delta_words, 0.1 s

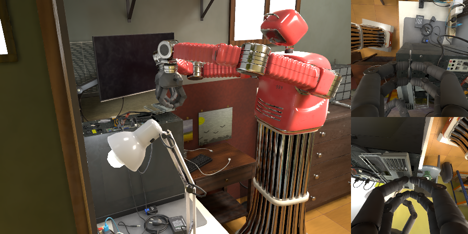R -45 314 1197, 9 80 -59, 89 20 42, 0, tips 19 -9 145, 18 7 144, -18 5 145, -18 -4 146. L -26 313 1087, 0 100 0, -90 0 -43, 3, tips 19 10 131, 18 -9 131, -18 -9 131, -18 10 131. Camera 758, -1 31 95, 100 3 0

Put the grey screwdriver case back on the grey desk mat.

R left 1 up 1 away 2 tipaway 0 open 1t500523486i500471481m500467476r500535475 L left 3 down 1 away 4 tipaway 0 close 2t500498499i500507496m500506497r500493496
